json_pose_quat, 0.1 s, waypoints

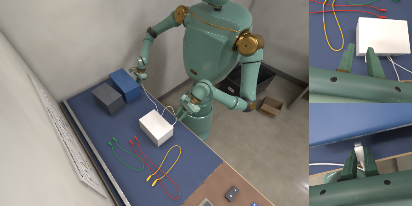R 425 -311 848, 31 -1 -95, -3 -100 1, 15. L 485 206 1015, 64 -11 -76, -17 -99 0, 24. Base. Camera 890 546 1778, -37 -51 -77, -79 62 -3
{"right": {"position": [0.425, -0.311, 0.848], "rotation": [0.005, 0.988, -0.013, 0.155], "gripper": 0.015}, "left": {"position": [0.485, 0.206, 1.015], "rotation": [0.031, 0.936, -0.078, 0.342], "gripper": 0.024}, "base": [0.000, 0.000, 0.000]}

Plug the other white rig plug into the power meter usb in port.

{"right": {"position": [0.424, -0.311, 0.848], "rotation": [-0.002, 0.988, -0.014, 0.153], "gripper": 0.000}, "left": {"rotation": [0.032, 0.937, -0.077, 0.341]}}
